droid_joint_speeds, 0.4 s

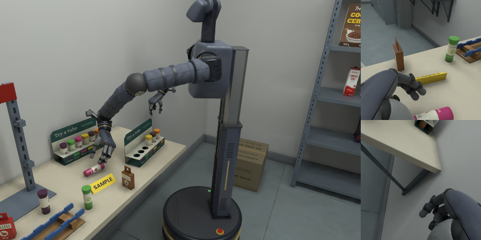R joints -39 53 7 127 52 -45 -12, 321 -301 843, 0 0 -100, 83 56 0, 34, tips 15 13 124, 15 80 125, 7 43 75, -10 40 66, -21 39 59. L joints 83 19 -130 67 -105 93 26, 573 328 867, 42 45 -79, 73 -68 0, 52, tips 15 -14 125, 24 -81 126, 6 -80 125, -10 -40 66, -21 -39 60. Torso joints 764. Base. Camera 285 1366 1502, -7 -92 -39, -100 7 4

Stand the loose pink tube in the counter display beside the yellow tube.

[0.00, 0.00, 0.00, 0.00, 0.00, 0.00, 0.00, 0.65, 0.000, 0.000, 0.000, 0.000, 0.000, 0.000, 0.000, 0.000, 0.000, 0.000, 0.000, 0.000, 0.000, 0.000, 0.000, -0.05, -0.01, 0.01, -0.04, -0.05, 0.00, 0.00, 0.46, 0.000, 0.000, 0.000, 0.000, 0.000, 0.000, 0.000, 0.000, 0.000, 0.000, 0.000, 0.000, 0.000, 0.000, 0.000, -0.001, 0.000, 0.000, 0.000]
